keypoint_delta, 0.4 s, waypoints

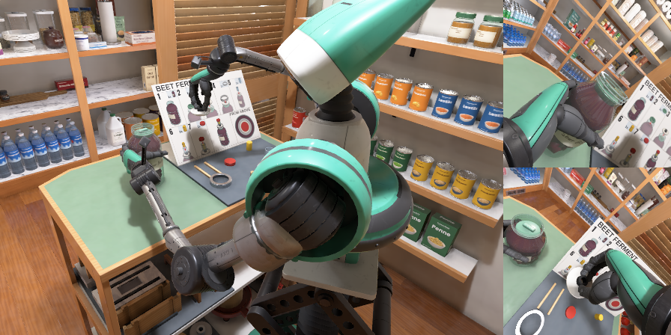R -145 400 1068, 1 100 -1, -75 1 67, 15, tips 15 29 124, 24 61 125, 6 57 125, -10 43 56, -22 42 51. L -309 529 981, 25 19 95, 97 1 -26, 96, tips 15 10 124, 21 -117 116, 4 -112 123, -13 -113 118, -28 -109 99. Base. Camera 652, 3 51 86, 100 -6 0

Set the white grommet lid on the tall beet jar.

R354484428488501509509500489t501509498i499494498m500496498r500499500l501499500 L501500501496499501505501500t501494502i500501501m500507501r500503501l500502501 B500500500
